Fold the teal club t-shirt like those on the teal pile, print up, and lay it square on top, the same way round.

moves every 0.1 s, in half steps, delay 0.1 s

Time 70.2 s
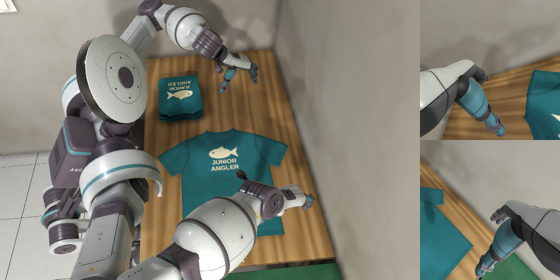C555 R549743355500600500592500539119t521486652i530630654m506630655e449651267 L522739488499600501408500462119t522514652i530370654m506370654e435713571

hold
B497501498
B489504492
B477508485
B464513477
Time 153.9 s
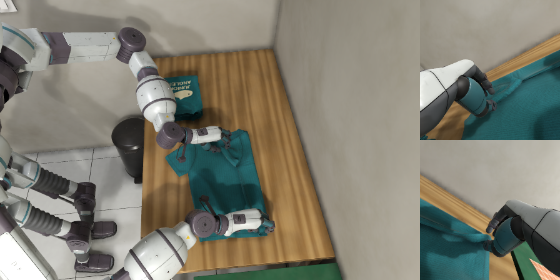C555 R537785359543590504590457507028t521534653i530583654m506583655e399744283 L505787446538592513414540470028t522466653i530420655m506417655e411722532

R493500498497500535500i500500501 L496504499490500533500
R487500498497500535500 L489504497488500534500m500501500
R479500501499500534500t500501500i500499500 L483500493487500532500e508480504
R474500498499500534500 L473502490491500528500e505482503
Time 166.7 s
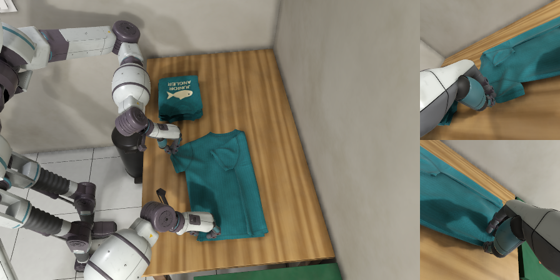C555 R485789357504600500600496508024t521536653i530581655m506581655e386728262 L454781440500600500409500458000t521452654i531437655m506438654e404721541

R498508501
R498506501
hold
Rm500499500
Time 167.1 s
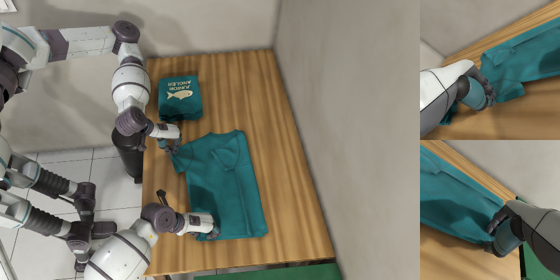C555 R485791357504600500600496508023t521537653i530580654m506580655e386729263 L454781440500600500409500458000t521452654i531437655m506438654e404721541

hold
Rt501499501
Rm500498500
Rt500503500i500496500m500495500
Rt500505500m500495500
Ri500496500m500495500
Rt501506500i500496500m500495500
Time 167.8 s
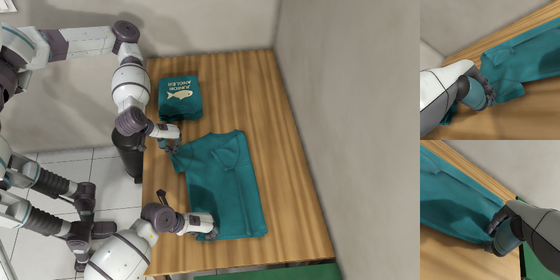C555 R485790357504600501600496508018t521538653i530577654m506576655e386729263 L454781440500600500409500458000t521452654i531437655m506438654e404721541

Rt501506500i500496500m500495500
Rt501506499i500496500m500494499
Rt500507499i500495500m500494499
Rt500506500i500495500m500495500
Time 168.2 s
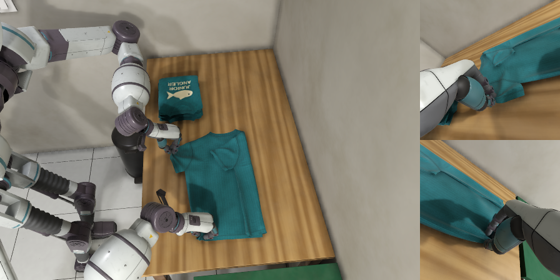C555 R485790357504600500600496508008t521542654i530572654m506570655e386729263 L454781440500600500409500458000t521452654i531437655m506438654e404721541

Rt500505500i500495500m500495500
Rt500506500i500495500m500495500
Rt500508499i500494500m500494500
Rt500506499i500494499
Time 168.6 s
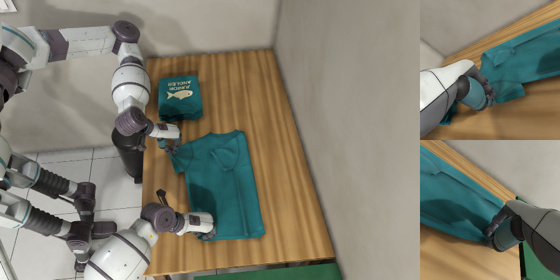C555 R485790357504600501600496508000t521545654i530567655m506565655e386729263 L454781440500600500409500458000t521452654i531437655m506438654e404721541

Rt501511497i500494498m500496498
R499510498500500500500t502527491i499485494m501491495
Rt504540483i498476489m502487493
Rt505544479i498473487m502485492
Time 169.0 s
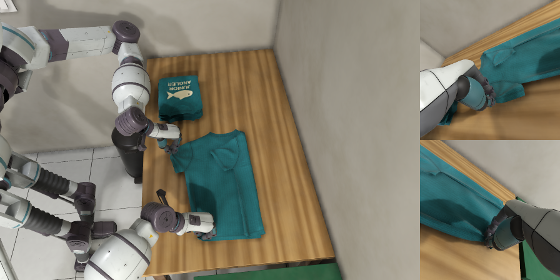C555 R486790357505600500600495508000t522547655i530565655m506563655e386729263 L454781440500600500409500458000t521452654i531437655m506438654e404721541

hold
hold
hold
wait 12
R500500500
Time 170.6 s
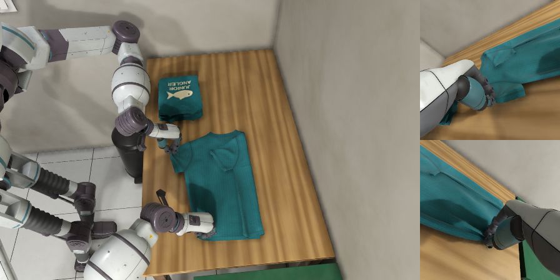C555 R486790357505600501600495508000t522548654i530565655m509562655e386729263 L454781440500600500409500458000t521452654i531437655m506438654e404721541

R499492498
R504482499499500503500e509486497
R506476498499500504500
R508472499499500504500
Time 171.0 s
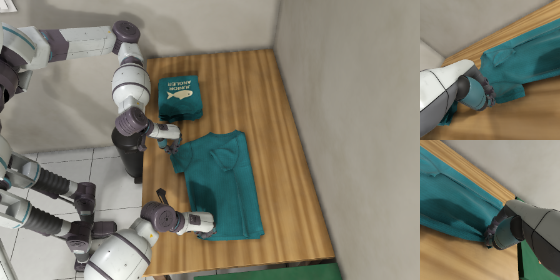C555 R486788357504600500600496508000t522548654i530565655m509562655e386728262 L454781439500600500409500458000t521452654i531437655m506438654e404721541

R506476498500500506500
R508480499
R508486499499500504500
R504494501
